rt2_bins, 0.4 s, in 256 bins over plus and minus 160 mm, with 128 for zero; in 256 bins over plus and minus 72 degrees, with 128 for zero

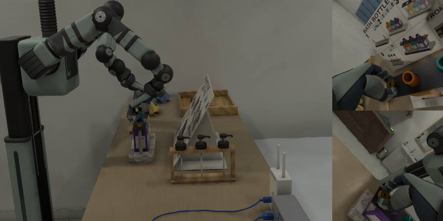R 441 -228 153, 0 0 -100, -100 -4 0, 19, tips 13 23 104, 19 54 104, 5 54 104, -8 34 52. L 417 3 152, 0 0 -100, -85 -52 0, 18, tips 13 -24 104, 20 -53 105, 5 -55 105, -8 -34 52. Base. Camera 726 -1743 603, -12 96 -26, 99 11 -5

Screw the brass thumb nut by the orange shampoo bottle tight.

0 128 129 127 128 128 82 243 128 128 128 128 128 128 128 128 128 128 128 126 128 128 128 128 128 83 247 128 128 128 128 128 128 128 128 128 128 128 127 128 128 128
